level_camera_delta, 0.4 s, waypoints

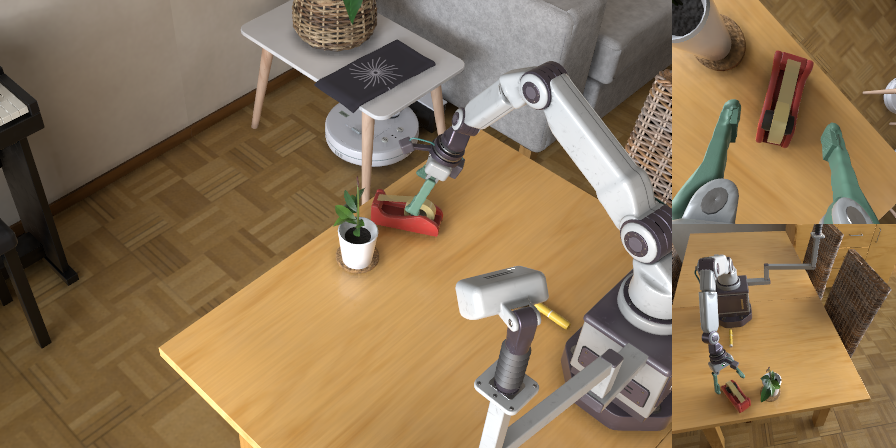R 182 1279 1325, -35 93 8, 26 1 96, 100. Camera 1375, 0 72 69, 100 -1 0

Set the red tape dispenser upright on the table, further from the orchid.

R495522500500500500493
